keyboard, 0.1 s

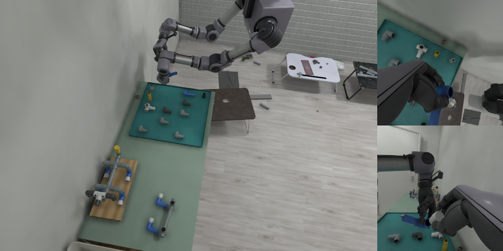R -131 1125 1324, 22 75 -62, -54 -43 -72, 21, tips 15 27 124, 22 62 126, 5 62 125, -12 43 56, -28 40 51. L -115 1199 1253, 36 56 75, 54 -78 32, 27, tips 15 -23 124, 22 -64 125, 5 -67 125, -12 -43 56, -28 -40 51. Base. Camera 1428, 2 82 57, 100 -3 0

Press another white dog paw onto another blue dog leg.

R> d1 f1 s1 x15 L> r5 w4 i1 l1 x15
